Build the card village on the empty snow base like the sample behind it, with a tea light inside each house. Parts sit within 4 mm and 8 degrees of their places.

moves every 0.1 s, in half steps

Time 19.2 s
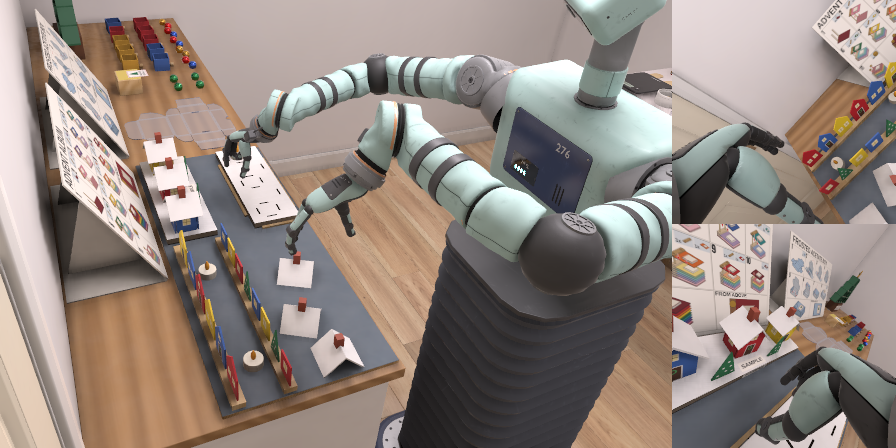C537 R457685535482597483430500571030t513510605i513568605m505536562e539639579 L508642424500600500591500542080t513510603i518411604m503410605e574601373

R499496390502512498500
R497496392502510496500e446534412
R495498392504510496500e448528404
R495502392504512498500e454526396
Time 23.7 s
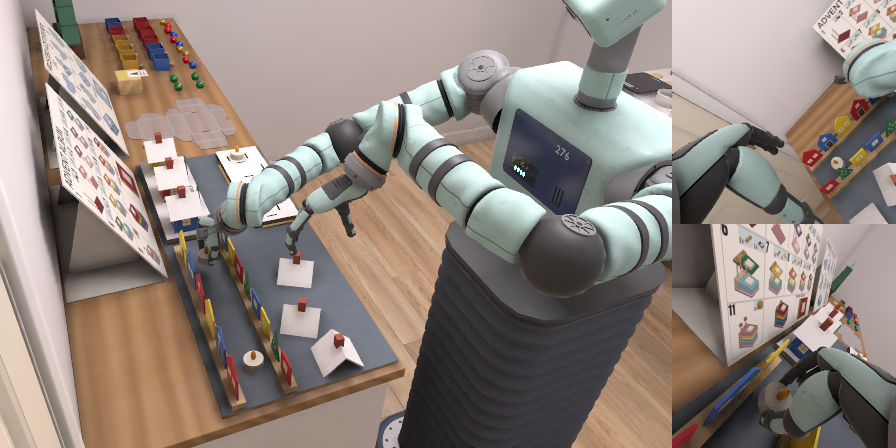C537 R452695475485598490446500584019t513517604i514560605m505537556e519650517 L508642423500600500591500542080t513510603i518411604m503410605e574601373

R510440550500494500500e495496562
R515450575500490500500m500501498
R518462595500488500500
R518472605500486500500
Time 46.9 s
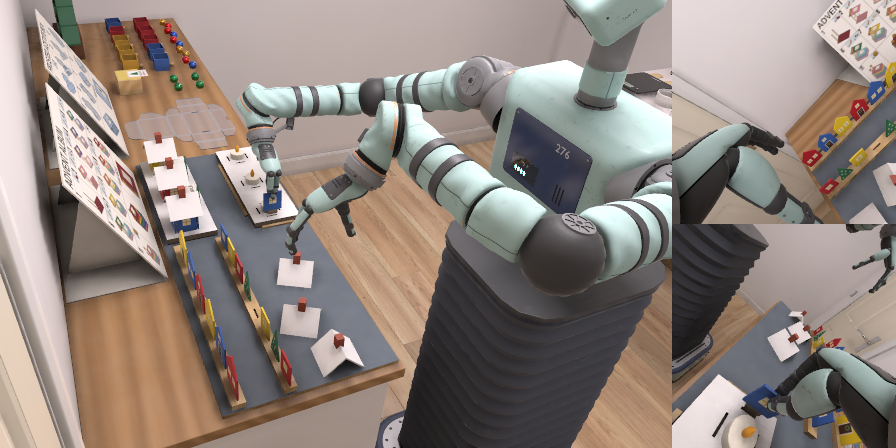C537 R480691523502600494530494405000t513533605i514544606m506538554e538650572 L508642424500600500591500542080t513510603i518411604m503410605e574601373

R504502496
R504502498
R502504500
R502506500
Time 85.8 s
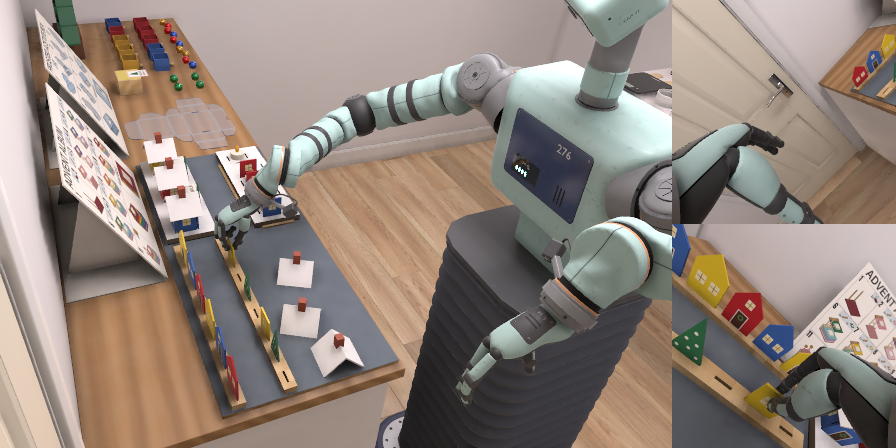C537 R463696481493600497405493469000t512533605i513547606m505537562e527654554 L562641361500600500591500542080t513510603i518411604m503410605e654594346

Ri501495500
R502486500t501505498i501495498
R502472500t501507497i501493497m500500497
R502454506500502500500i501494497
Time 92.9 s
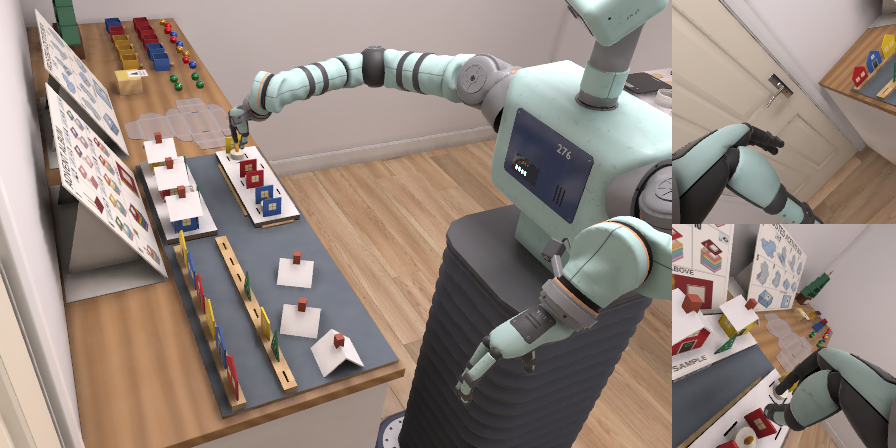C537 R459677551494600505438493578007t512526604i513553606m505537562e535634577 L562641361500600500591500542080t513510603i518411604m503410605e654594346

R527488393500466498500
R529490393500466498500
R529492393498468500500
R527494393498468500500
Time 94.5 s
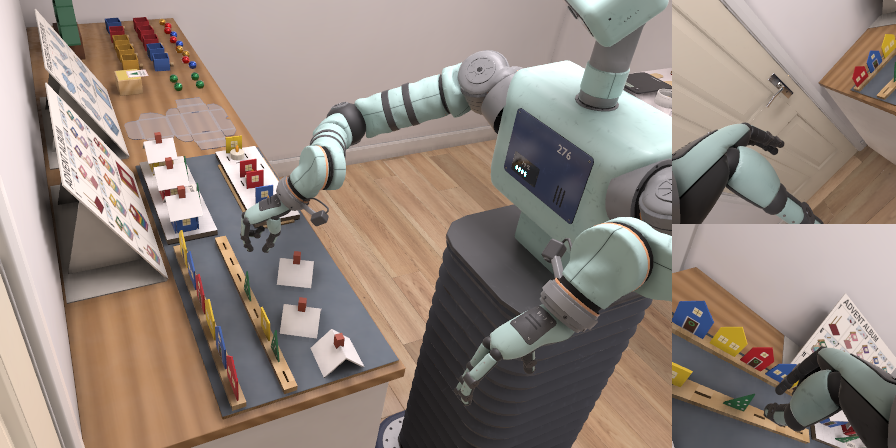C537 R479678460493600499401493492007t512526604i513553606m505537562e519650535 L562641361500600500591500542080t513510603i518411604m503410605e654594346

R526518401498470500500
R526524405498472500500e499502436
R521530419498480500500
R517538437498488500500
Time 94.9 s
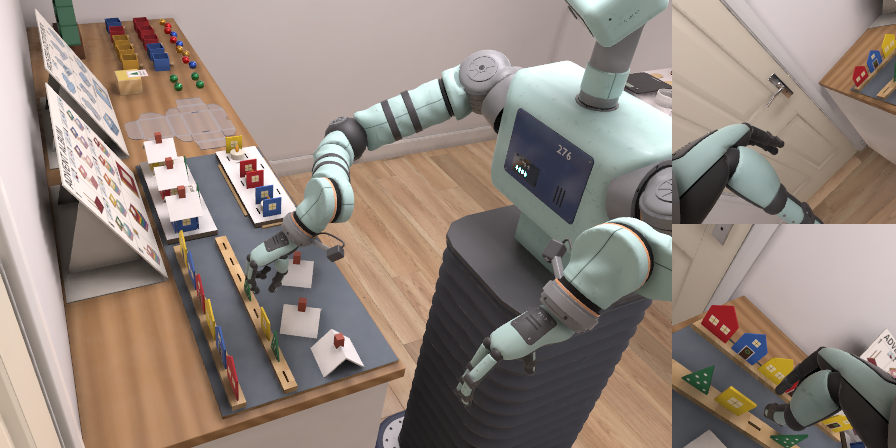C537 R485685437493600498404493472007t512526604i513553606m505537562e519651520 L562641360500600500591500542080t513510603i518411604m503410605e654594346

R510546462498494500500
R505548486
R502540500
R502528504
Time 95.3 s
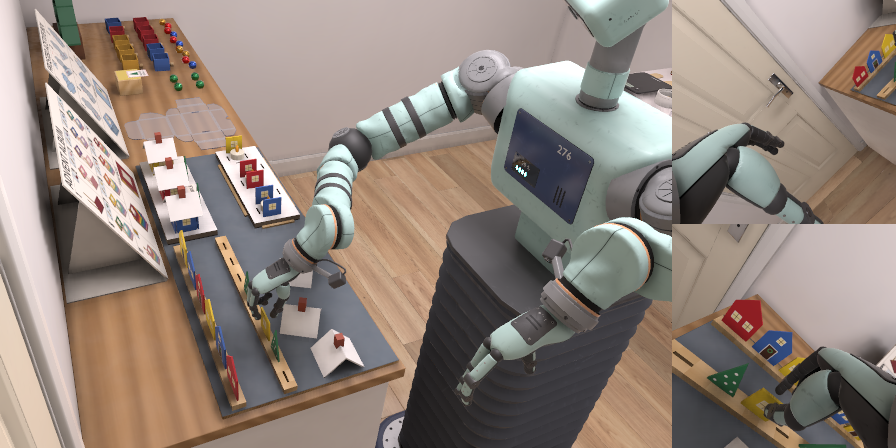C537 R486694433493600498405493470007t512526604i513553606m505537562e522655516 L562641360500600500591500542080t513510603i518411604m503410605e654594346

R500514504
hold
R502498502500498500500
hold
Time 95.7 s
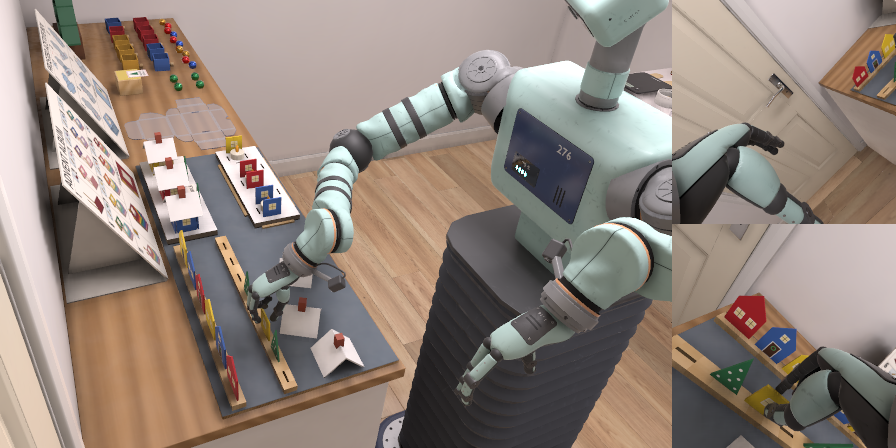C537 R486696433493600497405493470007t512526604i513553606m505537562e522656516 L562641360500600500591500542080t513510603i518411604m503410605e654594346

R500496504
Rt500502500i500497500
Rt500505500i501493500
Rt500505500
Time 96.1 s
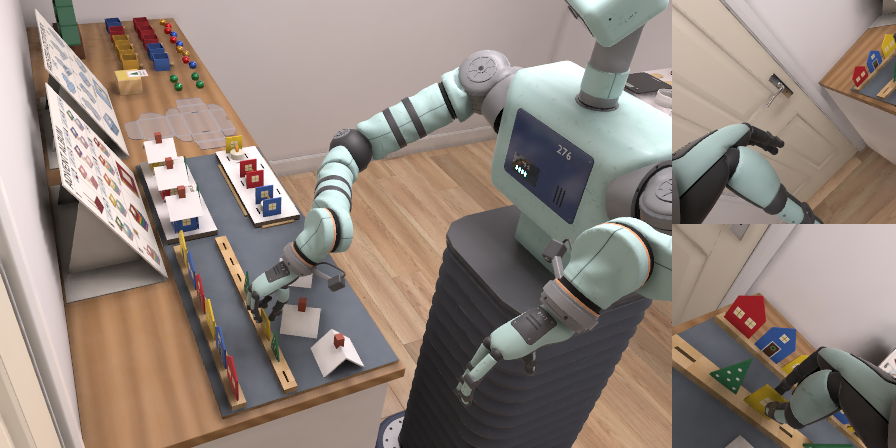C537 R486696433493600497405493469004t513527605i513551606m505537562e522656516 L562641360500600500591500542080t513510603i518411604m503410605e654594346

Rt500505500i501493499
Rt500505500i501494499
Rt500505500
Rt500502499i500498499
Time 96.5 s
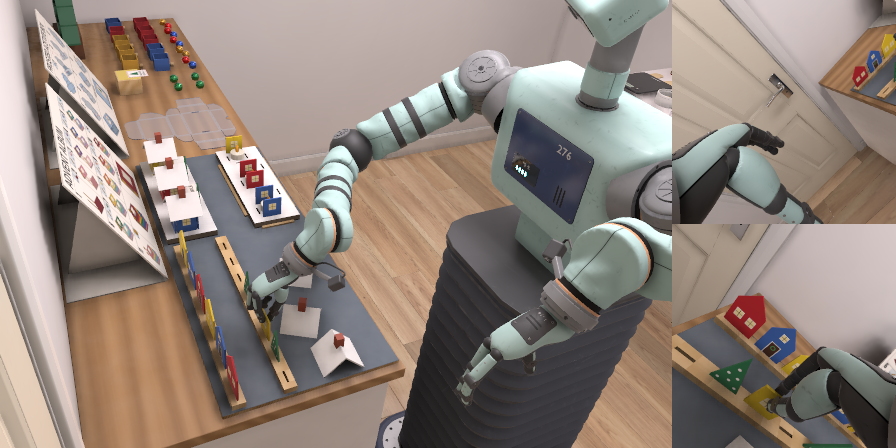C537 R486696433493600497405493469000t513532605i514545606m505537562e522656516 L562641360500600500591500542080t513510603i518411604m503410605e654594346

Rt501505498i501494498m500500499
Rt501506497i501493497m500500497
R502486502t501507498
R502472502m500500497
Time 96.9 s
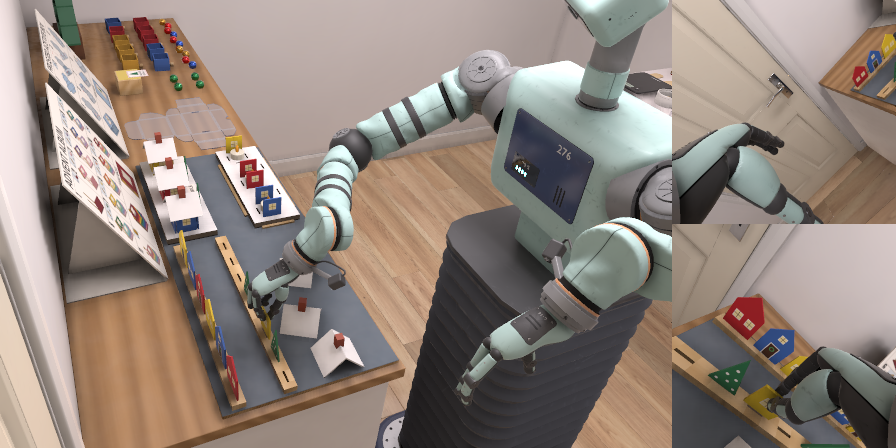C537 R486694433493600497405493469000t513532604i514544605m505537560e522655516 L562641360500600500591500542080t513510603i518411604m503410605e654594346

R500452508500502500500i501494498m500500497
R497434516500504500500e484474507
R494426536500510500500
R489428560500516500500m500500497
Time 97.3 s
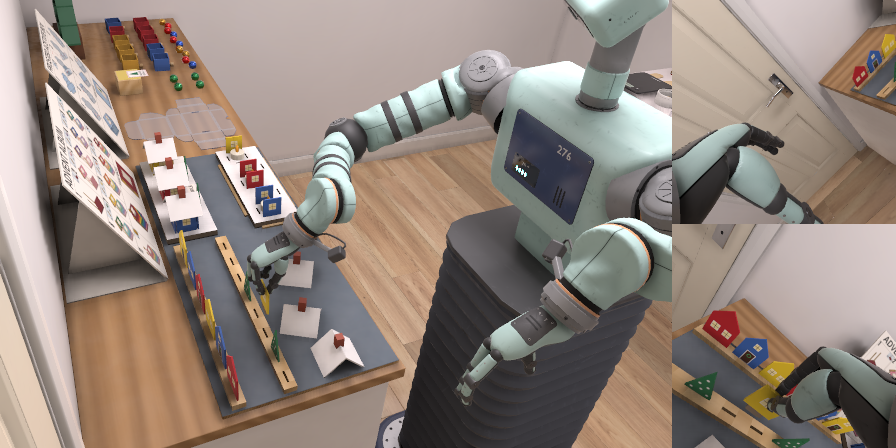C537 R485681438493600498404493475000t513533604i514544605m505537557e519651519 L562641360500600500591500542080t513510603i518411604m503410605e654594346

R485438581500524500500
R480450595500530500500
R478462601500532498500
R477470605502534498500e499484560
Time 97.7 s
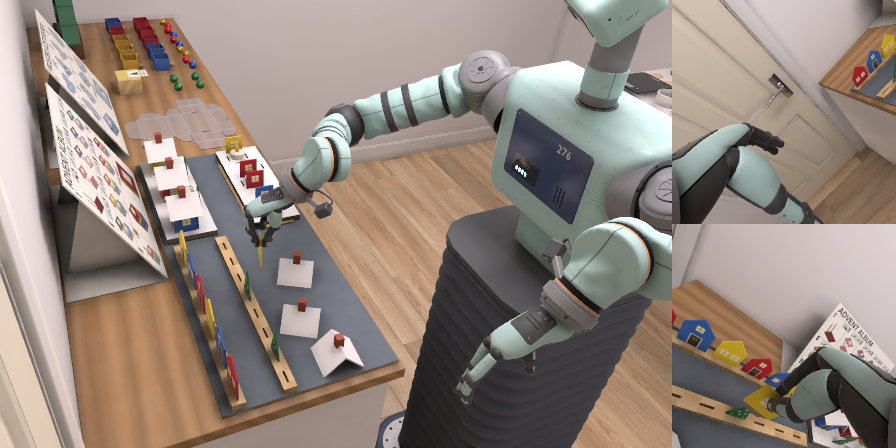C537 R480671459493600498400493496000t513533604i514544605m505537555e518649530 L562641361500600500591500542080t513510603i518411604m503410605e654594346

R477476607502536500500e501482564
R477480607502534500500
R479486607502534500500
R477488609500536500500
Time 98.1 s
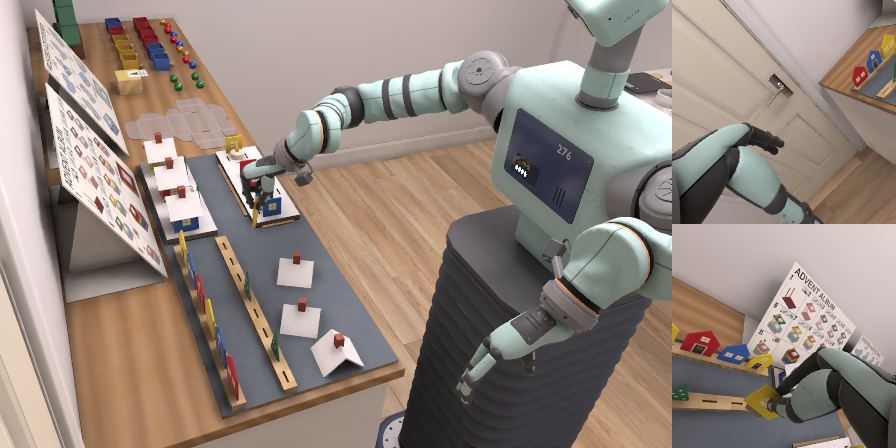C537 R475667482493600501403493522000t513533604i514544605m505537555e519645545 L562641361500600500591500542080t513510603i518411604m503410605e654594346

R477490609500536498500
R477492607502534498500
R477494607502534500500
R479496607500534500500
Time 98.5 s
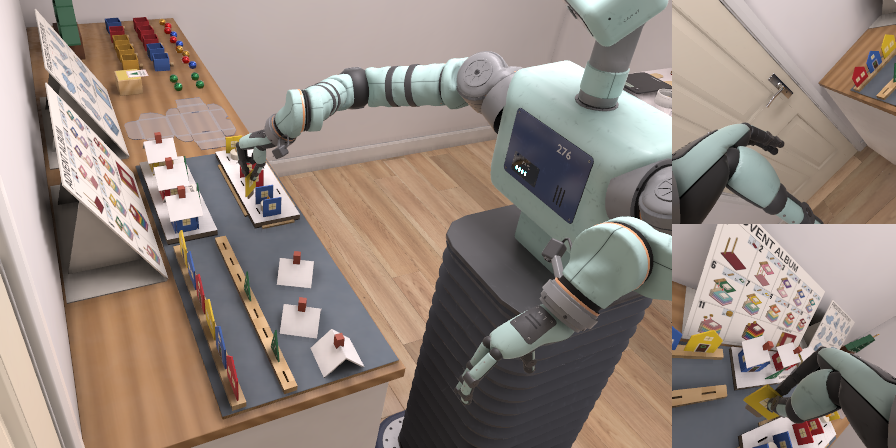C537 R470666505494600502412493546000t513533604i514544605m505537555e523640559 L562641361500600500591500542080t513510603i518411604m503410605e654594346

R479498607500534500500
R477500607502534500500e524484545
R477504607502534500500e524488539
R477506605502534500500e523486535
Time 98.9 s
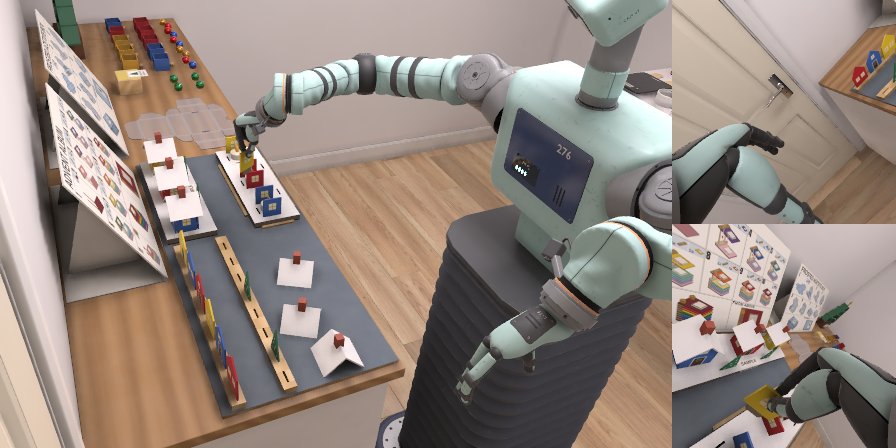C537 R465667529495600504426494567000t513533604i514544605m505537555e529636570 L562641361500600500591500542080t513510603i518411604m503410605e654594346

R479508605500532500500e521486531
R479510605500532500500
R479514605502534500500
R480518603502534500500
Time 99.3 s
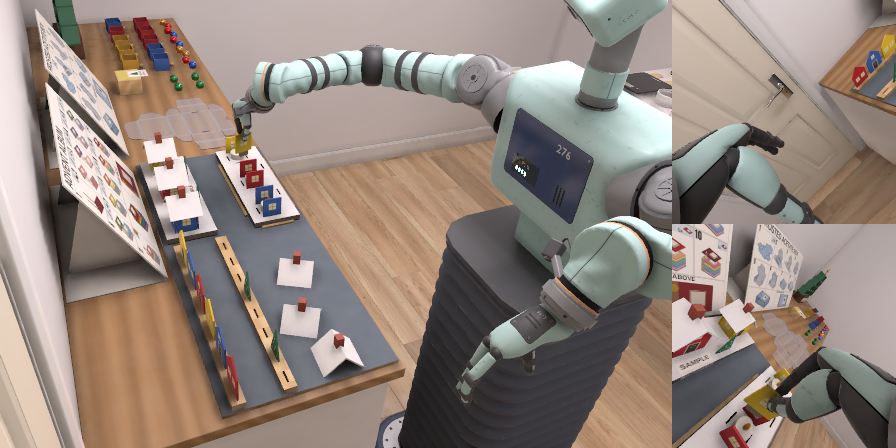C537 R461670549496600505443494582000t513533604i514544605m505537555e534633576 L562641361500600500591500542080t513510603i518411604m503410605e654594346

R480526599500532500500
R480534597500532502500
R482542587502528502500
R487550574502520500500
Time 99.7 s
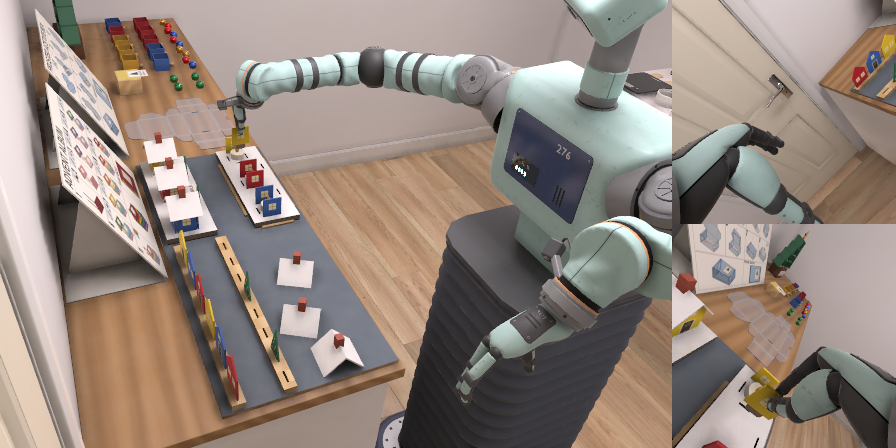C537 R456679573498600505466495594000t513533604i514544605m505537555e535634577 L562641361500600500591500542080t513510603i518411604m503410605e654594346

R492552548502512500500
R495550526502506502500
R500540510
R502528502500500500500
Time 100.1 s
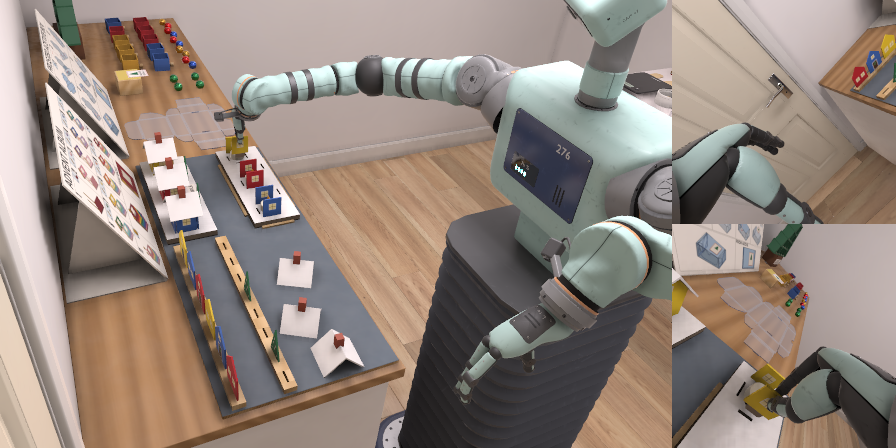C537 R455690578498600506470494595000t513533604i514544605m505537555e535639575 L562641361500600500591500542080t513510603i518411604m503410605e654594346

R502514500500500500500
hold
hold
R502496498
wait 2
R502498498
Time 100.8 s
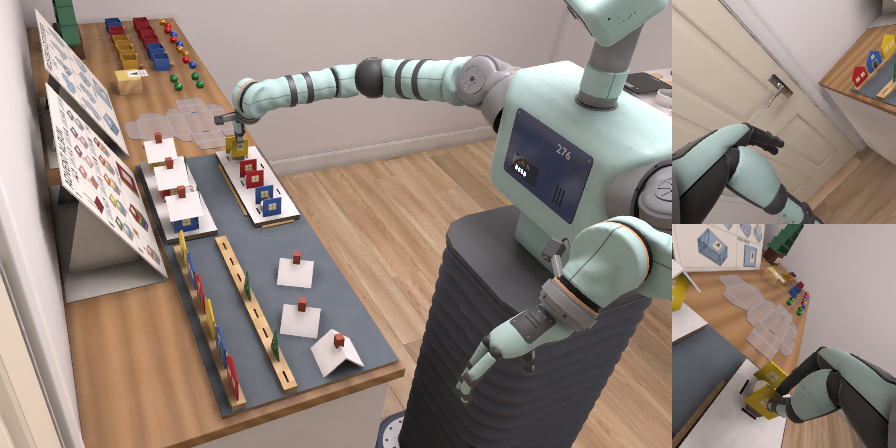C537 R455691578498600506470494595000t513533604i514544605m505537555e535640575 L562641361500600500591500542080t513510603i518411604m503410605e654594346

R502500498502500500500
R502502498504498500500
R502504500
R502504500
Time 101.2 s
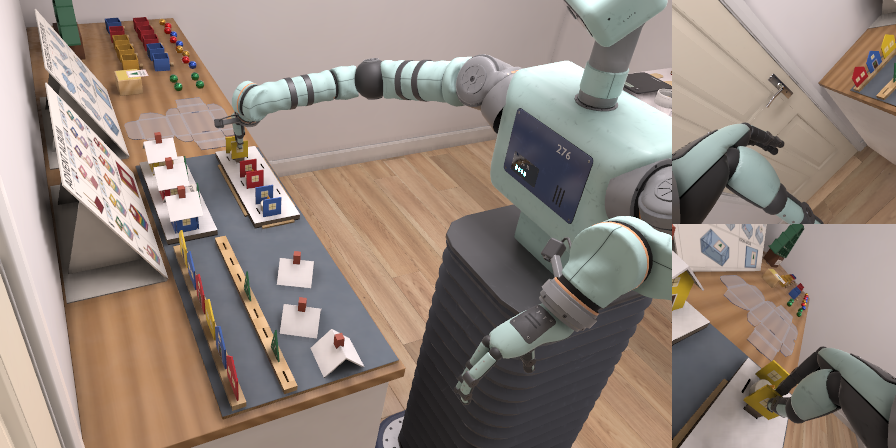C537 R455692578498600507469492595000t513533604i514544605m505537555e534640574 L562641361500600500591500542080t513510603i518411604m503410605e654594346

R502506500
R502506500
R504508500
R504508500
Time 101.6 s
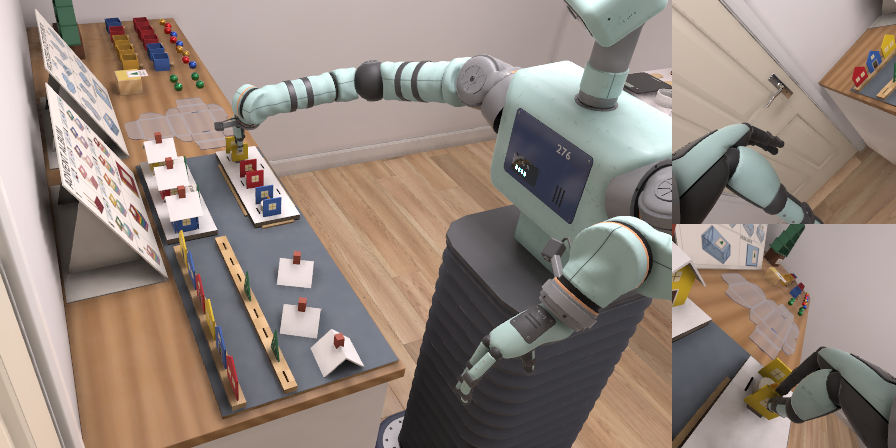C537 R455694578498600507469492595000t513533604i514544605m505537555e534641574 L562641361500600500591500542080t513510603i518411604m503410605e654594346

R502506500
hold
hold
hold
Rt500504499i500496499
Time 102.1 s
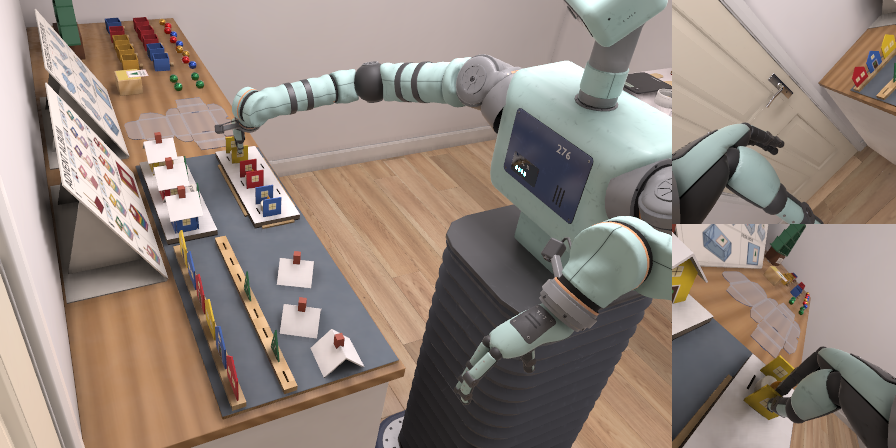C537 R455695578498600507469492595000t513533604i514544605m505537555e534642574 L562641361500600500591500542080t513510603i518411604m503410605e654594346

Rt500501500i500499500
Rt500499500i500501500
Rt500498500i500501500
Rt500498500i500502500
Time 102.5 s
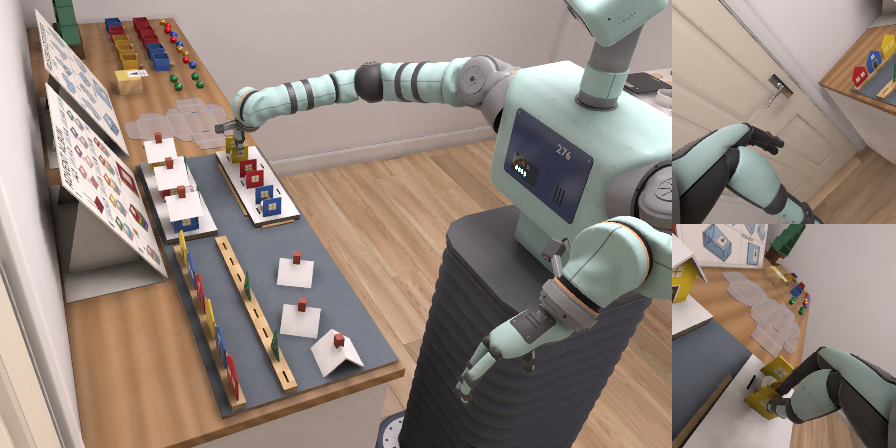C537 R455695578498600507469492595000t512531605i514545606m505537555e534642574 L562641361500600500591500542080t513510603i518411604m503410605e654594346

Rt500497500i499503500
Rt500495500i499506500m500500502
Ri499506500m500500504
hold
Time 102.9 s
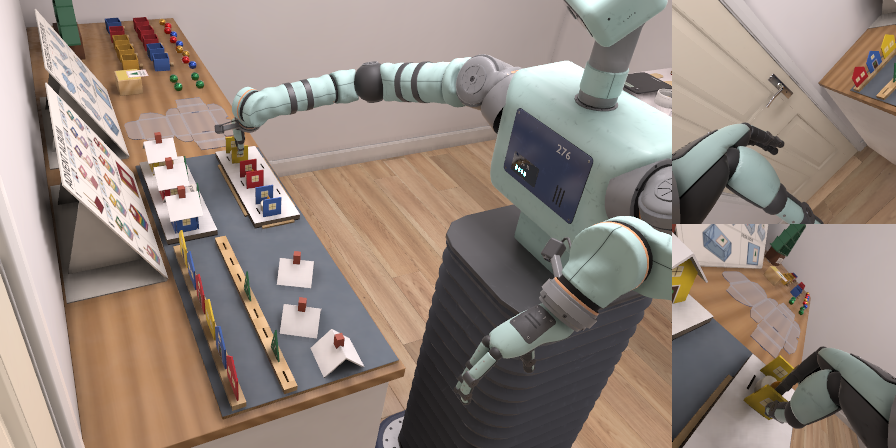C537 R455695578498600507469492595004t512527605i513550606m505537556e534642574 L562641361500600500591500542080t513510603i518411604m503410605e654594346

Rm500501503
Rm500500502
Rm500500502
R502490500m500500502
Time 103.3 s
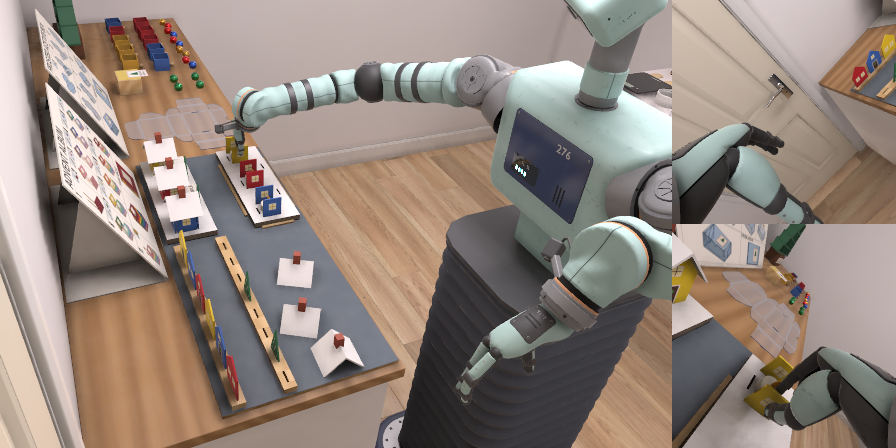C537 R455695578498600507469492595006t512526605i513552606m505537560e534642574 L562641361500600500591500542080t513510603i518411604m503410605e654594346

R502478500
R502460498m500500501
R502440496500498500500m500500501
R503424486500492500500
